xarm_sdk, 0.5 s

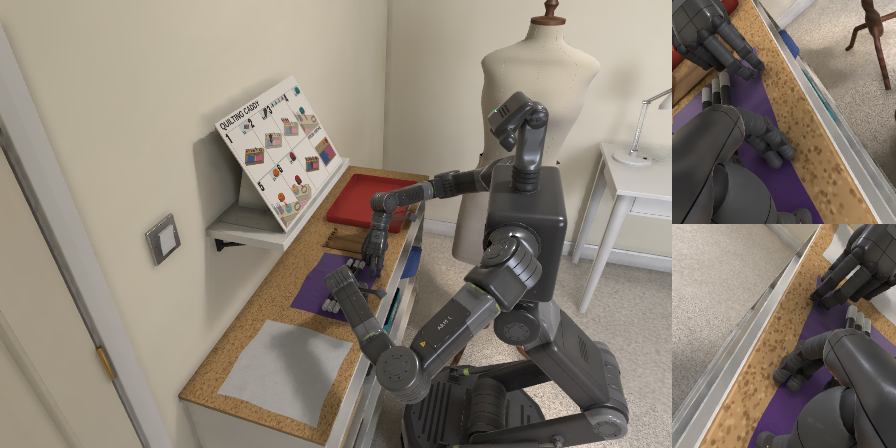R 399 -84 15, 0 0 -100, 0 100 0, 45, tips 15 17 125, 24 77 125, 6 77 125, -10 40 66, -22 39 60. L 407 128 15, 0 0 -100, 0 100 0, 45, tips 15 -17 124, 24 -77 125, 7 -76 125, -10 -40 67, -22 -39 59. Base. Camera 124 1058 961, 29 -79 -55, -94 -33 -3
right.set_servo_cartesian([399.2, -84.0, 15.1, 180.0, 0.1, 179.9])
right.set_gripper_position(395)
right.move_thumb(14.9, 17.3, 124.8)
right.move_index(23.7, 76.7, 125.4)
right.move_middle(5.7, 77.2, 125.1)
right.move_ring(-10.0, 40.3, 66.1)
right.move_little(-21.5, 39.1, 59.5)
left.set_servo_cartesian([406.7, 127.7, 14.7, -179.9, 0.3, 179.9])
left.set_gripper_position(395)
left.move_thumb(15.2, -16.7, 124.3)
left.move_index(23.8, -76.6, 125.5)
left.move_middle(6.6, -76.1, 125.3)
left.move_ring(-9.7, -40.3, 66.5)
left.move_little(-21.6, -38.8, 59.3)
base.move(0.0, 0.0, 0.0)

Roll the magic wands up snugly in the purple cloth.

right.set_servo_cartesian([398.8, -79.3, 12.2, 179.8, 0.0, 179.9])
right.set_gripper_position(159)
right.move_thumb(15.1, 24.1, 124.4)
right.move_index(23.7, 66.3, 125.5)
right.move_middle(6.3, 66.8, 125.1)
right.move_ring(-10.1, 40.3, 66.6)
right.move_little(-21.2, 39.3, 60.0)
left.set_servo_cartesian([405.9, 122.4, 13.0, -180.2, 0.1, 179.8])
left.set_gripper_position(241)
left.move_thumb(15.2, -24.1, 124.4)
left.move_index(23.8, -66.2, 125.6)
left.move_middle(6.5, -66.5, 125.3)
left.move_ring(-9.8, -40.5, 66.2)
left.move_little(-21.4, -38.8, 59.2)
base.move(-0.1, 0.2, 0.0)
